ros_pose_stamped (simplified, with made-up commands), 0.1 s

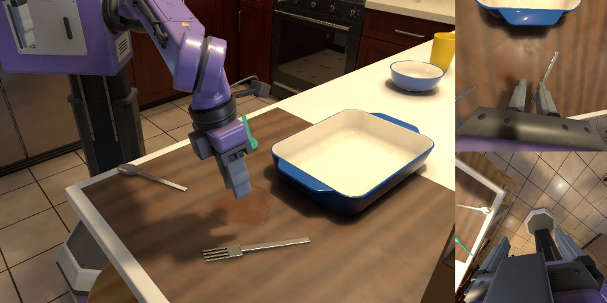R 416 80 1190, 0 0 -100, 0 -100 0, 94. L 603 543 1016, 0 25 -97, 85 51 13, 24. Camera 1085 581 1398, -83 -9 -55, -10 99 -1
right_pose: {position: {x: 0.4164, y: 0.0799, z: 1.1902}, orientation: {x: -1.000, y: 0.000, z: 0.000, w: 0.001}}
right_gripper: {position: 0.0940}
left_pose: {position: {x: 0.6026, y: 0.5433, z: 1.0160}, orientation: {x: -0.484, y: -0.866, z: -0.110, w: 0.059}}
left_gripper: {position: 0.0240}

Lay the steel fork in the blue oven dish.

right_pose: {position: {x: 0.4163, y: 0.0801, z: 1.1902}, orientation: {x: -1.000, y: 0.000, z: 0.000, w: 0.000}}
left_pose: {position: {x: 0.6396, y: 0.5599, z: 0.9805}, orientation: {x: -0.556, y: -0.818, z: -0.140, w: 0.056}}
